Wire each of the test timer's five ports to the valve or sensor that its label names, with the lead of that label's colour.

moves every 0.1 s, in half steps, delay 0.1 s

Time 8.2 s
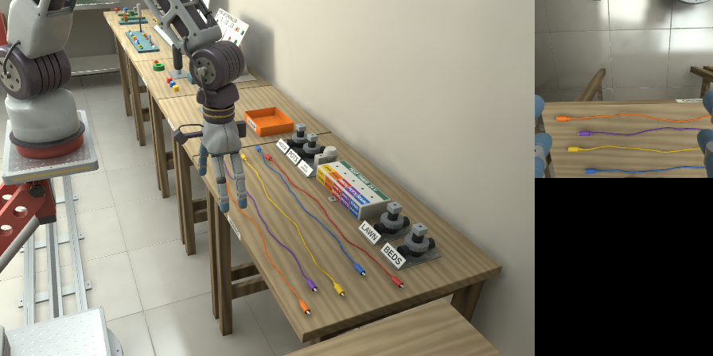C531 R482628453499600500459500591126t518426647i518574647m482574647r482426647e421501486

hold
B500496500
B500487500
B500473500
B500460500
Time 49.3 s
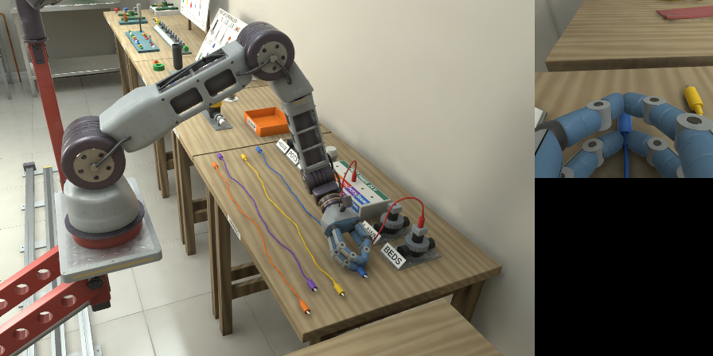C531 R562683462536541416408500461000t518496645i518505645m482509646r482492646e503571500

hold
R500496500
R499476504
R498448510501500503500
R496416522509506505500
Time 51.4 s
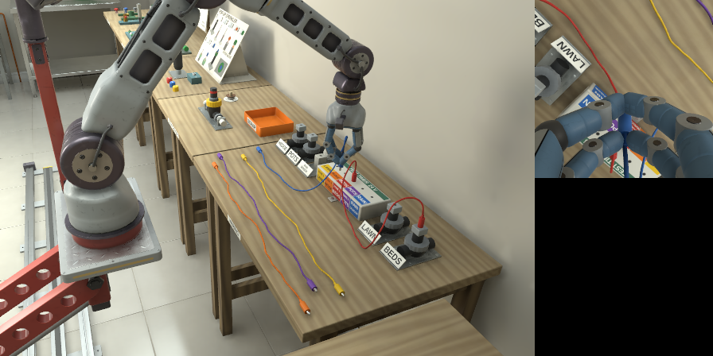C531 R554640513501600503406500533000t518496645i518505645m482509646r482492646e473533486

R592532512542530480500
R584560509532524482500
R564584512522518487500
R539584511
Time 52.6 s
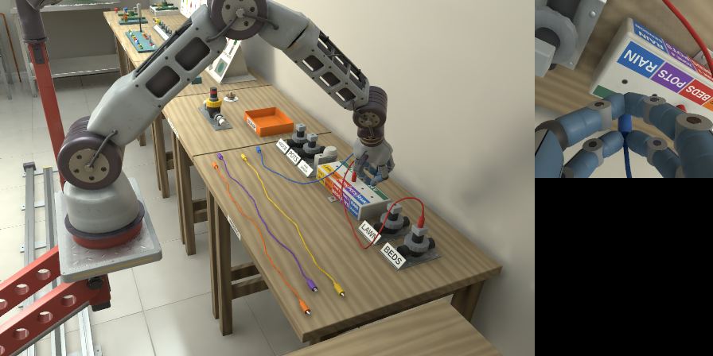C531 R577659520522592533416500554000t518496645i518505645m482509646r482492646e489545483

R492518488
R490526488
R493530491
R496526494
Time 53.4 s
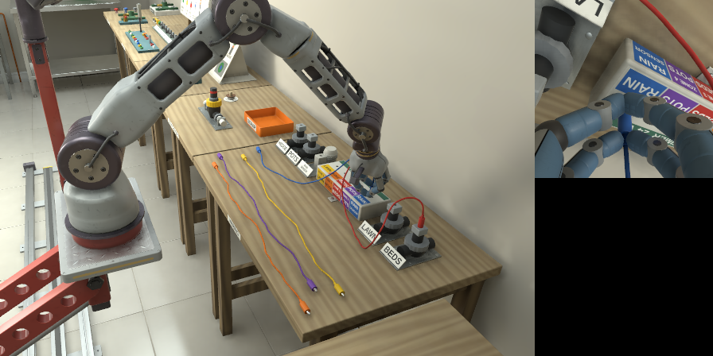C531 R575668517522592534416500554000t518496645i518505645m482509646r482492646e492548483

R500516500
R500522500
R500530500
R498536499r500547460
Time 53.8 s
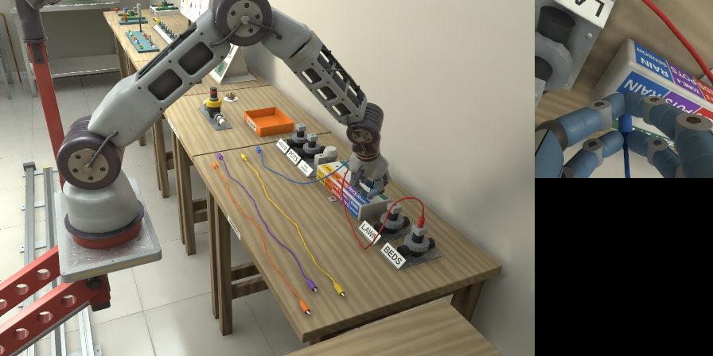C531 R575668518522591534416500554000t518496645i518505645m482509646r482492646e492548483

R496542499
hold
Rm500453461
R496534500
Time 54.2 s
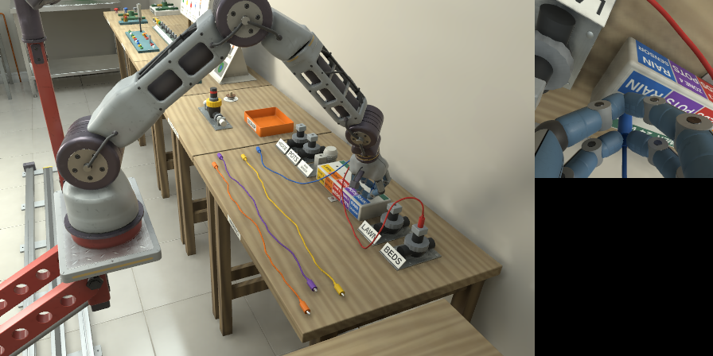C531 R576668517524590536416501554000t518496645i518505645m482509646r482492646e492549482

R496528500
R495524502
R497520503
R497520501
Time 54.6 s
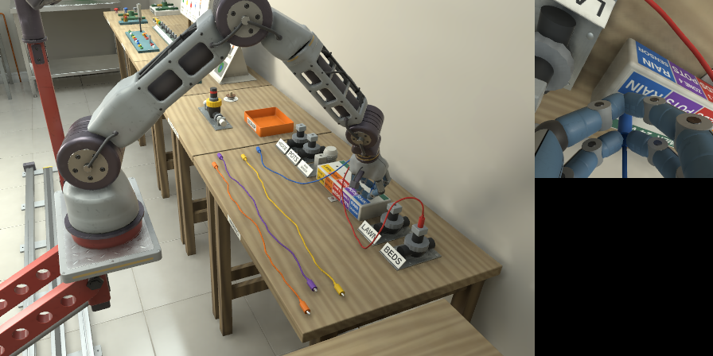C531 R575668517523591535416500554000t518496645i518505645m482509646r482492646e492548482

R497520501
hold
hold
hold
hold
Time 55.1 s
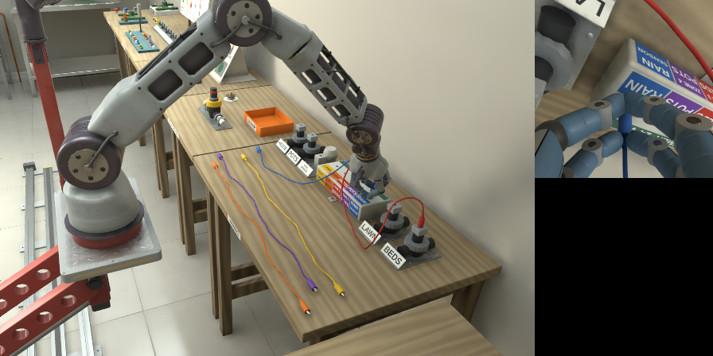C531 R575668518523591535416500554000t518496645i518505645m482509646r482492646e492548482

R497508501
R499496502
R502496505497500503500m500453460
R503496508495500502500r500547459
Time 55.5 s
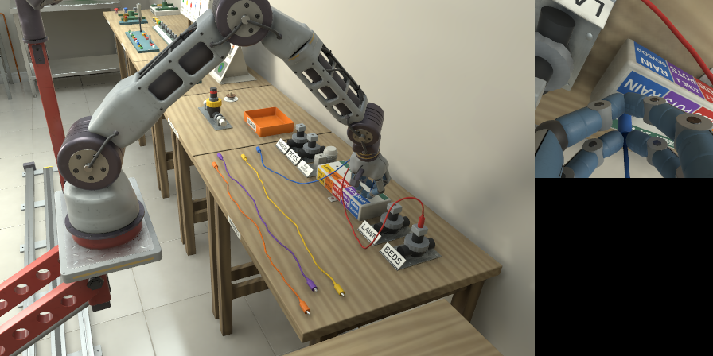C531 R575668518522591534416500554000t518496645i518505645m482509646r482492646e492548483

R502504505
R501508503
R500512500
R500510500
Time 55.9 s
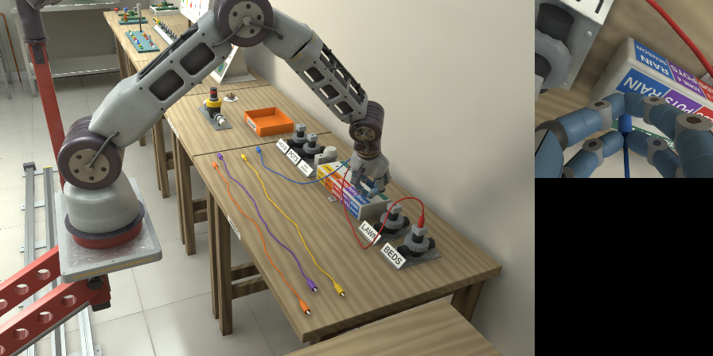C531 R576668519521592532416500554000t518496645i518505645m482509646r482492646e492549484

R500510500
hold
hold
hold
hold
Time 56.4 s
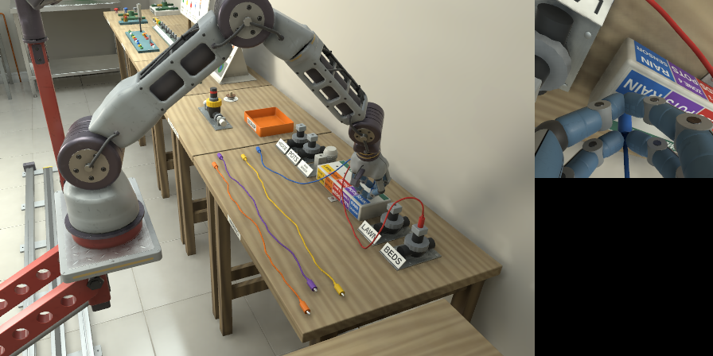C531 R576669519521592532416500554000t518496645i518505645m482509646r482492646e493549484

R498504499499500502500
R498502499
R500504500
R500508500
R498516499
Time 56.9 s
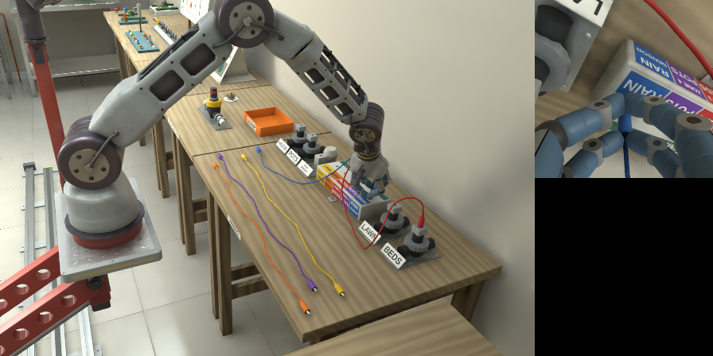C531 R576669518521592532416500554000t518496645i518505645m482509646r482492646e493549484

R498522499
R498526499
R497526501
R499528502
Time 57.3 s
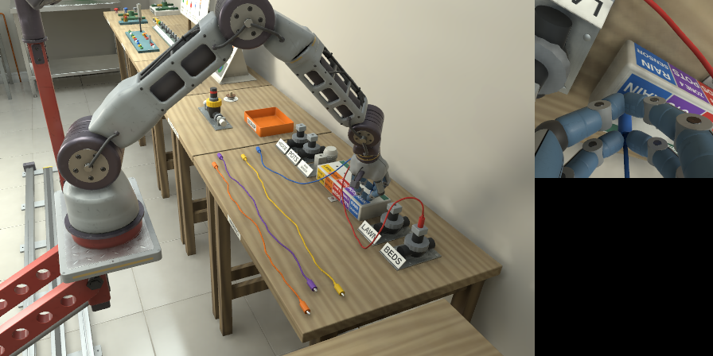C531 R576670518522592533416500554000t518496645i518505645m482509646r482492646e493550484

R499526502
R499520502r500547460
R499514502
R499510502
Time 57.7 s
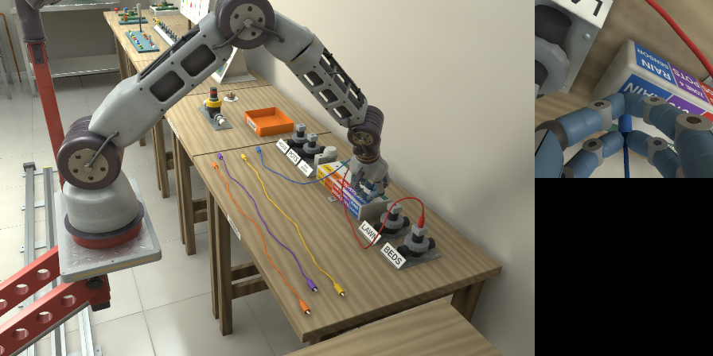C531 R576670518522592533416500554000t518496645i518505645m482509646r482492646e493550483

R499506502
hold
hold
R500504500t500529479i500458466m500456465r500544465
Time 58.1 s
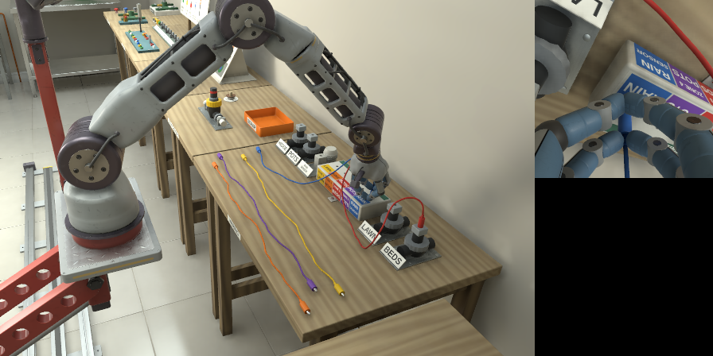C531 R576670518521592533416500555000t518496645i518505645m482509646r482492646e493550484

R500502500t500515490i500476484m500472483r500527483
Rt500496499i500500498m500497497r500502497
R498498499t500494501i500505501m500501500r500498500
R494476493t500492502i500508502m500505501r500494501
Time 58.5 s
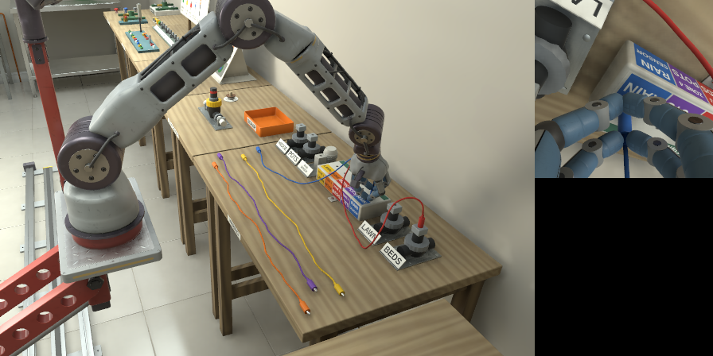C531 R576670518521592532416500554000t518493645i518505645m482509646r482491646e493550484

R488446487t500491502i500511502m500509501r500490501
R475418475497500503500t500492501i500509501m500509501
R460404470493498506500t500499500i500502500m500501500r500499500
R440404494482498513500t500498500i500503500m500502500r500499500
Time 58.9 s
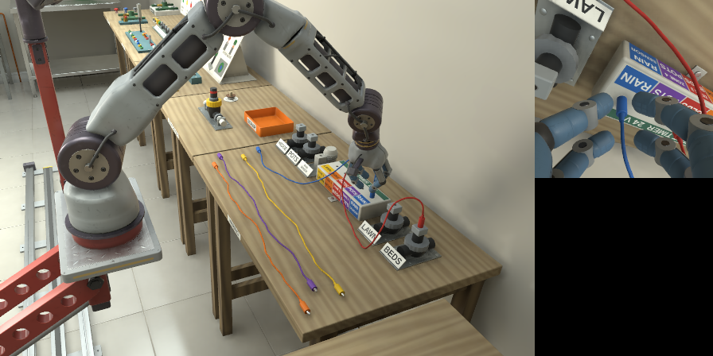C531 R572658515519593531416500554016t518483647i518516647m482517647r482482647e488543482

R425422533471500521500t500496500i500505500m500504500r500497500
R422452575459504529500t500494500i500507500m500506500r500494500
R427476594456510532500i500505500
R438492600457522533500
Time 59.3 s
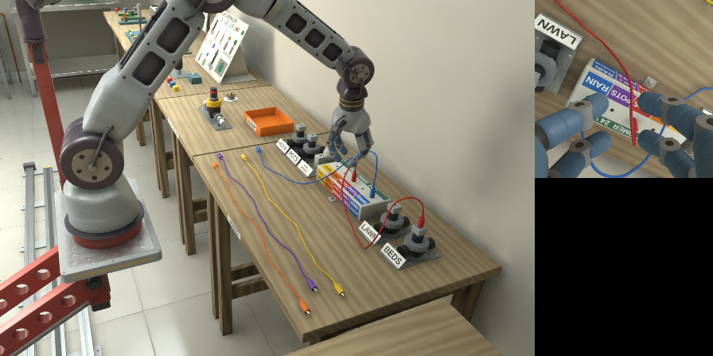C531 R556644522505599509417499556025t518479647i518520647m482521647r482480647e476534487

R443494592463532531500r500499500
R454500581470540529500
R457500573477546527500
R463502567480548529500
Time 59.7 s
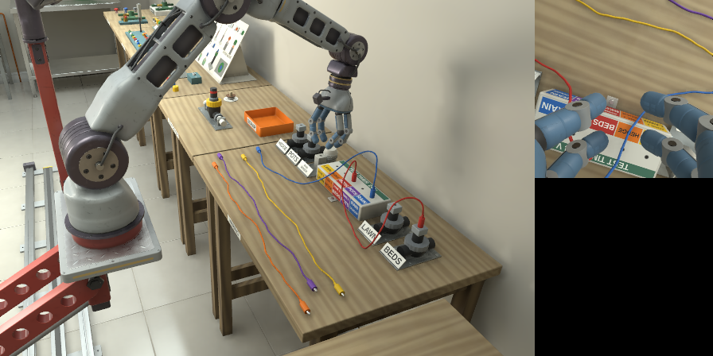C531 R544642541480597484437500578028t518478647i518522647m482522647r482478647e481546507

R463498567482548530500
R467500564486548531500
R465500564489548530500
R468502561490548531500
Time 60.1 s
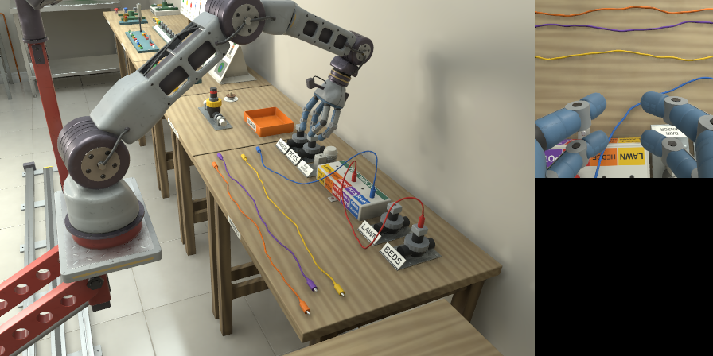C531 R536642554458589484464500593028t518478647i518522647m482522647r482478647e486556514

R468502561494548532500
R469502559498550533500
R470500557500550534500
R470502557502550535500
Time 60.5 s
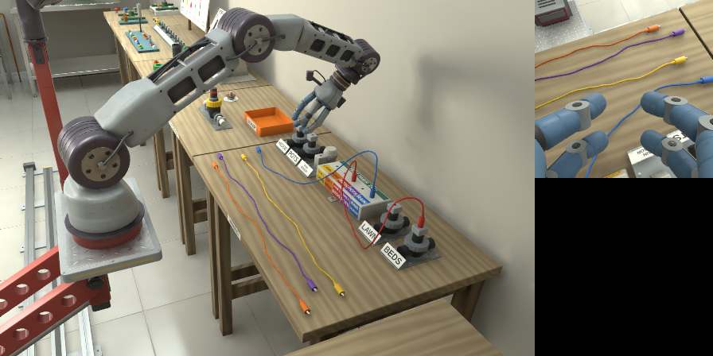C531 R529642567436576499498501600028t518478647i518522647m482522647r482478647e492567518

R470504555506550534500
R469506552509550531500
R467508552510550530500
R465514553513552527500
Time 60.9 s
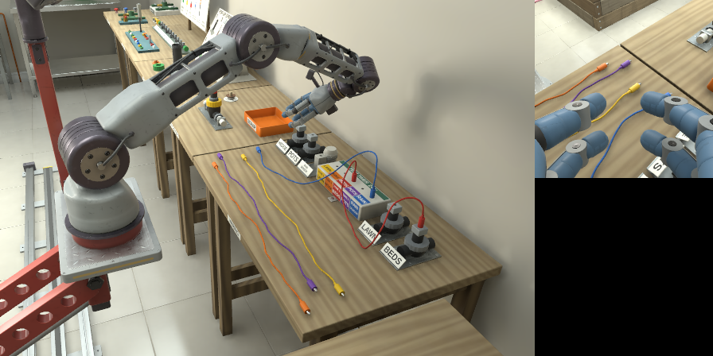C531 R522642579424559526533501594028t518478647i518522647m482522647r482478647e495570517

R463518552515554523500
R459524551513556518500
R457528552510556512500
R452534552508558507500
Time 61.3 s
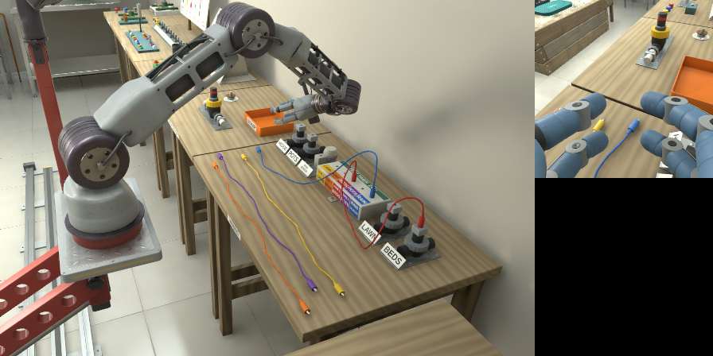C531 R513646592432543559566501575028t518478647i518522647m482522647r482478647e492564515

R447542555504558501500
R438554560500554500500
R435562563498544499500t500502500i500498500m500498500r500502500
R444554551498528499500t500505500i500495500m500495500r500505500
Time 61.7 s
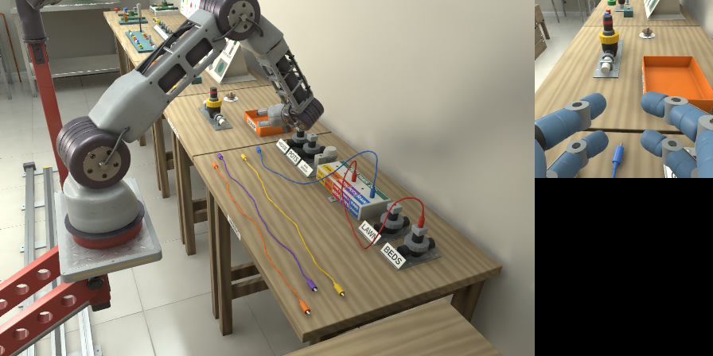C531 R501657607462540583591502541027t518479647i518522647m482522647r482478647e481555520

R460538538i500495500
R479520520501504498500t500505500i500495500m500495500r500505500
R493508508t500505500i500495500m500495500r500505500
Ri500495500m500495500r500505500
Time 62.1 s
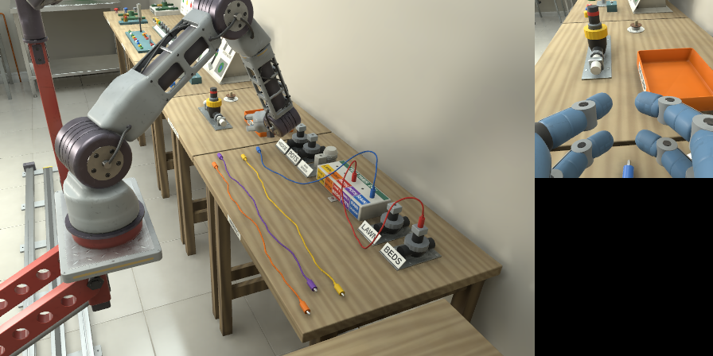C531 R495662612467541585594501535015t518485647i518516647m482516647r482484647e479556525

Rt500504499i500493498m500493498r500507498
R501502498t500501500i500499500m500499500r500501500
R504514491500504500500t500505498i500493497m500493497r500507497
R506530483500508500500t500512494i500483492m500483492r500517492
